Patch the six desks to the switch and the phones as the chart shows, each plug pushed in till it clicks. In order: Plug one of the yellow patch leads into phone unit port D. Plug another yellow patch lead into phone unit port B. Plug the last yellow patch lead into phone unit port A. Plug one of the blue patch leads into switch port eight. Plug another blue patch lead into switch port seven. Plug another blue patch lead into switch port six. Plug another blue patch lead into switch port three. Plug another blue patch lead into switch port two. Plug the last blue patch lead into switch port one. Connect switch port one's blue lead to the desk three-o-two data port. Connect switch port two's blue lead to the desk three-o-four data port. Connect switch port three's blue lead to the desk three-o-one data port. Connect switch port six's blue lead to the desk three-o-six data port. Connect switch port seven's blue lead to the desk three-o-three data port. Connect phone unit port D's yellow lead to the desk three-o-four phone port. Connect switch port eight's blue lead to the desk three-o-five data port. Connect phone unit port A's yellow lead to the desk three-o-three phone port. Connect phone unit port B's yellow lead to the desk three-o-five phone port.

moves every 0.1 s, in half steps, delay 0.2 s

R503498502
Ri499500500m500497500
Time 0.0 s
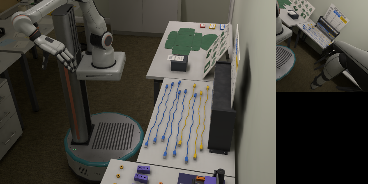C533 R389700619500600500600500491136t521485675i530648677m506649678r482650673l460647646e416626700

Ri497500500m500473498r500485502l500497502
Ri494500500m501438479r501441491l502469509
Ri493500499m502423446r502416458l509424494
Rm503445439r503429424l510414454
Rm502477457r501468434l507445436
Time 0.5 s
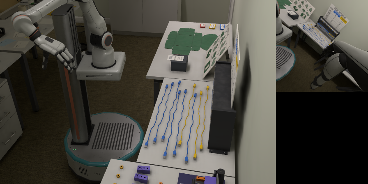C533 R389700619500600500600500491127t521485675i527648677m506617674r482627674l461638650e416626700

Rr501494465l501486451
Rm500498491l501501481
Rm500500493r501500497
R504500512m500500495l501500497
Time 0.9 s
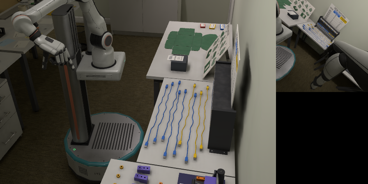C533 R389700619500600500600500491097t521484675i522643678m509562612r485557597l469554594e416626700

R508500529
R511498542l501500497
R513496544l501500497
R510498533
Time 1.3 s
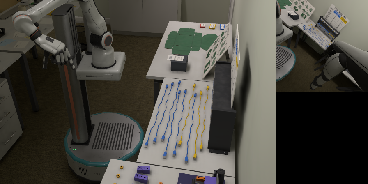C533 R390700622500600500600500491097t521484675i522643678m509562606r486557594l470555588e418625702

hold
hold
hold
hold
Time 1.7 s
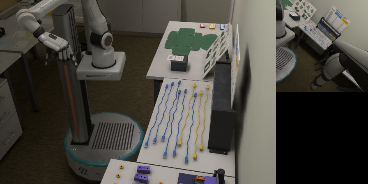C533 R391700628500600500600500491097t521484675i522643678m509562606r486557593l470555585e421623707

hold
R503498502
hold
R503498502
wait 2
B500499500
B500493498
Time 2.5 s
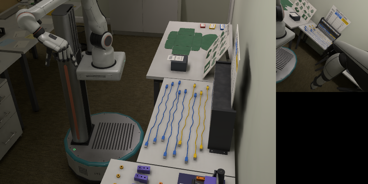C533 R392700628500600500600500491097t521484675i522643678m509562606r486557593l470555585e421623707

B501482495
B501469491
B501458488
B501448486
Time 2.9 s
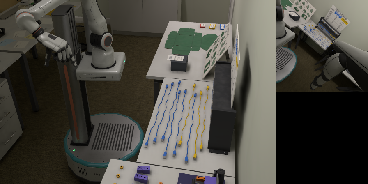C533 R391700626500600500599500490097t521484675i522643678m509562606r486557593l470555585e420623704

B501442484
B501438483
B502436482
B502436482
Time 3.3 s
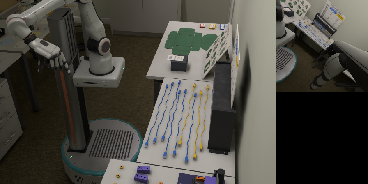C533 R385700605500600500599500486097t521484675i522643678m509562606r486557593l470555585e418623682

B501440483
B501445485
B501454487
B501464490
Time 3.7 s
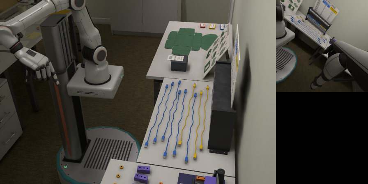C533 R376700579500600500598500481097t521484675i522643678m509562606r486557593l470555585e413623655

B501474493
B501486496
hold
hold
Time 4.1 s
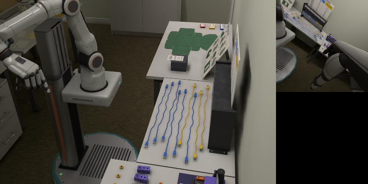C533 R370700564500600501597500478097t521484675i522643678m509562606r486557593l470555585e410623639

hold
hold
hold
hold
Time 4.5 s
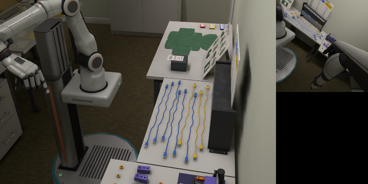C533 R370700564500600500597500477097t521484675i522643678m509562606r486557593l470555585e410623638

hold
R502502501
R502510501e500512500
R503524502e500526500
R503536502e500538500
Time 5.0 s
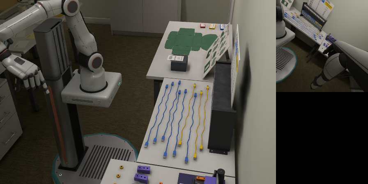C533 R370700563500600500597500477097t521484675i522643678m509562606r486557593l470555585e410623637

R503546499e500542500
R503552499e498542499
R503546502e500542500
R503540502e502542501
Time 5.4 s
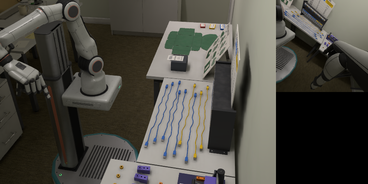C533 R370708563500600500597500477097t521484675i522643678m509562606r486557593l470555585e410630637

R502538501e500542500
R502540501e500542500
R502542501e500542500
R503542502e500542500
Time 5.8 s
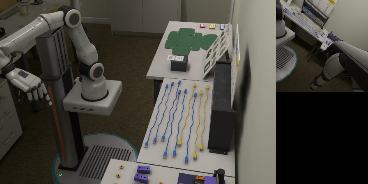C533 R370718563500600500597500477097t521484675i522643678m509562606r486557593l470555585e409640637

R503536502e500540500
R502536501e500540500
R502538501e500540500
R502540501e500540500
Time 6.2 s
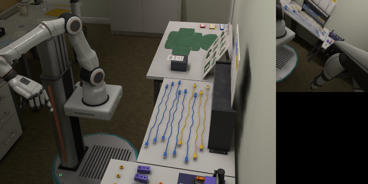C533 R370727563500600500597500477097t521484675i522643678m509562606r486557593l470555585e409649637

R503536502e500540500
R502526501e502540501
R503512499e502526501
hold
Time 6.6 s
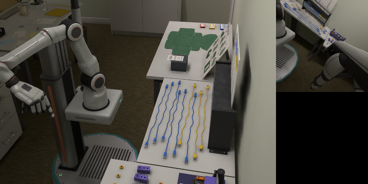C533 R370736563500600500597500477097t521484675i522643678m509562606r486557593l470555585e409657637

hold
R502500501
hold
Ri500501500
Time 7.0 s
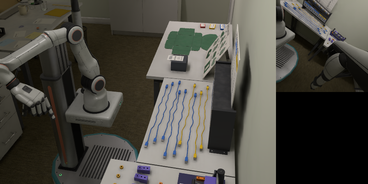C533 R370737563500600500597500477097t521484675i522643678m509562606r486557593l470555585e410661638

R515500495t500506501i500496500
R536498485t500511501i500490500
R562496473t500513501i500488500
R587496463t500513500i500489499
R601496457t499513500i499488500
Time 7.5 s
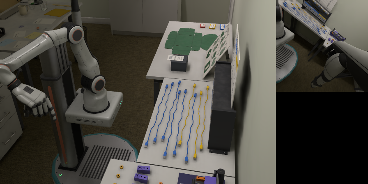C533 R373737562500600500597500477088t522490676i522638678m509562606r486557593l470555585e411660638

R603496457t499513500i499488500
R605496458t500513500i500487500
R603496464t500512500i500488500
R606494470t500511500i500488500
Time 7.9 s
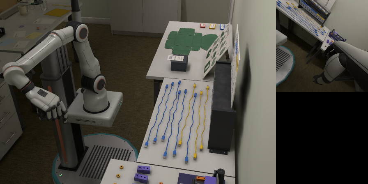C533 R393737553499600501597501477064t521507677i521622678m509562606r486557593l470555585e417659639

R611496474t500510500i500488500
R610496480t500510500i500490500
R611496485t500510500i500495500
R611496492t501499500i500499500
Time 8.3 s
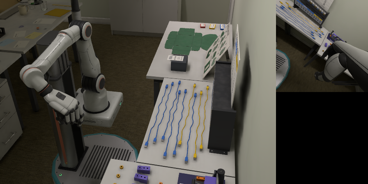C533 R416736545499600501597502477042t521521677i521606678m509562606r486557593l470555585e421658642

R614498499t501509499i501488498m500500498r500501498l500501498
R612498507t500502500i499498500m501500500r500501500l500501500
R610498513498502496500t500504500m500500501r500500501
R610498520t500507499i500495499m500501500r500500501l501500500
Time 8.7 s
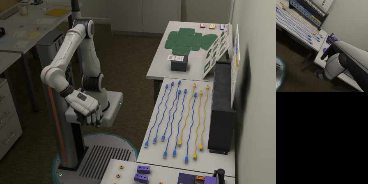C533 R440736543498600501597502477032t522528676i522600678m509562605r486557593l470555584e425658645

R608500528499500497500t500501500i500502500m499500501r500500501l500499500
R606500534i500502500
R603500539m500500501
R601500545
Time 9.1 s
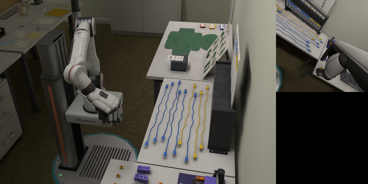C533 R464736547499600501597502477022t522536676i522595677m509562605r486557593l470556584e427657650

R601500550499502494500
R598502555
R593504562
R589504568
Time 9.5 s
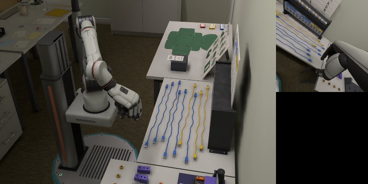C533 R486736556499600501597501476027t521533676i522600678m509562606r486557594l469555585e426657656

R584504570
R561504553502500497500
R529500525
hold
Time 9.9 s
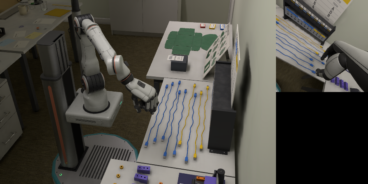C533 R506738569500600501597501476027t521533676i522600678m509562606r486557594l469555585e423658661

hold
hold
hold
R497500501
